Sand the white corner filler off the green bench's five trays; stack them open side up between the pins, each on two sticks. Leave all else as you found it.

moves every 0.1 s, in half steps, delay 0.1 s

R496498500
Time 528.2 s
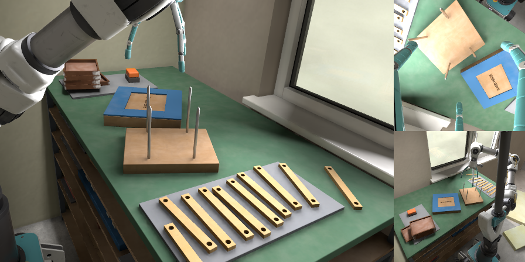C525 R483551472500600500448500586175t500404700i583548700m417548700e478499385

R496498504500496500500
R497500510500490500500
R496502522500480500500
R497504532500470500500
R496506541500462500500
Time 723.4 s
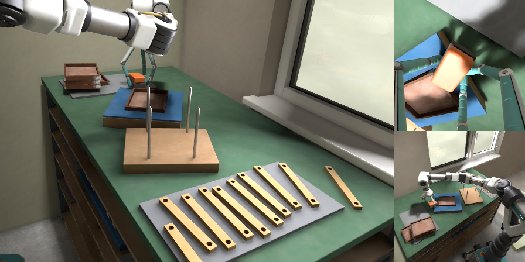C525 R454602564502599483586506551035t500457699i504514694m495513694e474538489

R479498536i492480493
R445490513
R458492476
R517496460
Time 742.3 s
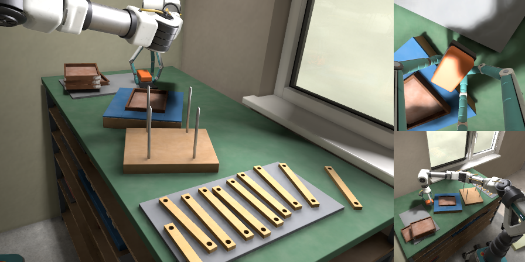C525 R459602574496600493590507544035t500456699i505513694m496513694e474536490

R491486487500496500500
R484474473500490498500
R470466455502480498500i493475493m505479494
R458466437502470498500
R445474425502464498500
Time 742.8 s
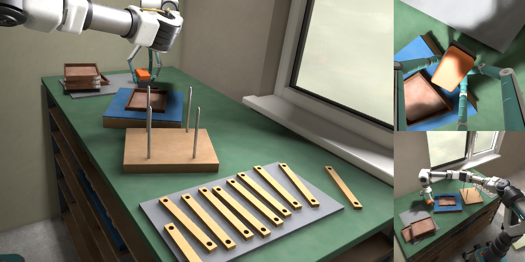C525 R457600571498600493587506548035t500456699i505513694m496513694e476535488

R438482415500460496500
R434490412500458496500
R433494408500456496500
R435496407500456496500
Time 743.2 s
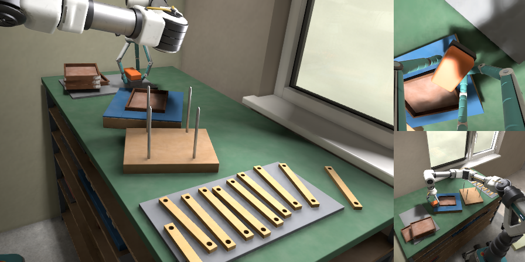C525 R448597558502600494575503566035t500456699i505513694m496513694e482534481

R440500409500456496500
R452508416500460498500
R465518423500464498500
R484524439500472498500
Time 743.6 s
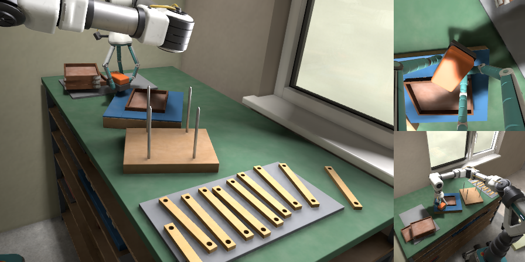C525 R439597544506600495556501583035t500456699i505513694m496513694e486532474

R496524456500480498500
R502516476500488500500
R503508488
hold
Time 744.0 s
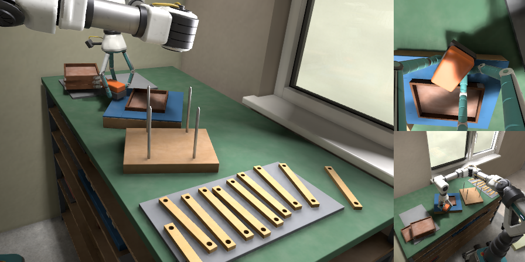C525 R437601536507600497544500590035t500456699i505513694m496513694e488530470

R498498496498500500500
R498496498
hold
hold
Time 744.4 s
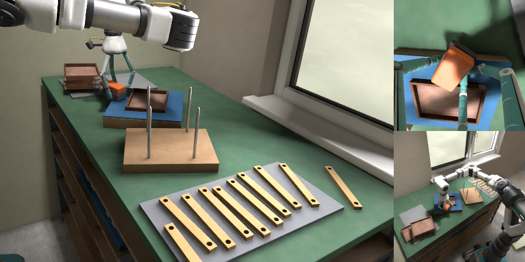C525 R438602535507600496544501590035t500456699i505513694m496513694e489530469

R495498533497504492500
R492500567492510483500
R488500595488512475500
R489500599488514473500
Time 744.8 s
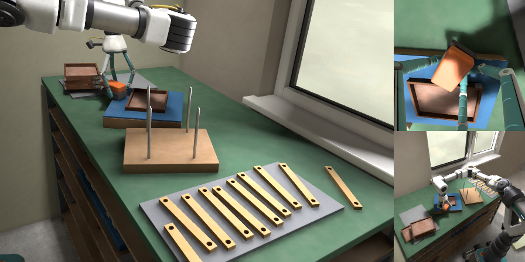C525 R438602540510599494545500589035t500456699i505513694m496513694e485533474

R509496576492510481500e445508575
R530494540497506488500e481488530
R535498485
R519504448
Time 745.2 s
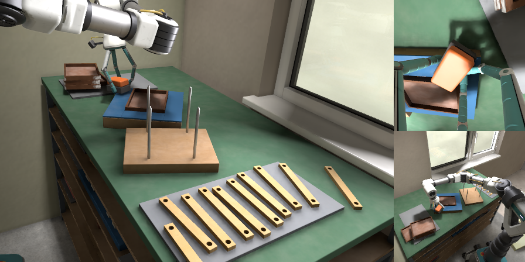C525 R439602553521597487551501586035t500456699i505513694m496513694e475537489

R489502467i491475492m503479495
R473496510e484500522
R487492537e479490532
R513492531
